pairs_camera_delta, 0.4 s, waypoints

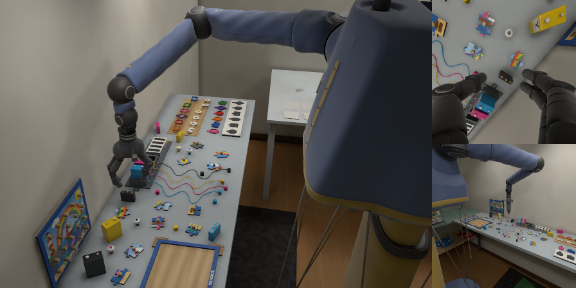R -317 127 1477, -6 83 55, -92 17 -35, 71, tips 0 -47 177, 15 46 178, -15 46 178. Base. Camera 1842, 1 -85 -53

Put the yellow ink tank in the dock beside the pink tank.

position x=-39 y=+80 z=-113 rotation rx=+1.2 ry=-18.0 rz=-10.0 grip=+1 thumb thumb_x=+0 thumb_y=+0 thumb_z=+0 index index_x=+0 index_y=+1 index_z=+0 middle middle_x=+0 middle_y=+1 middle_z=+0 | base forward=+0 left=+0 turn_left=+0.0
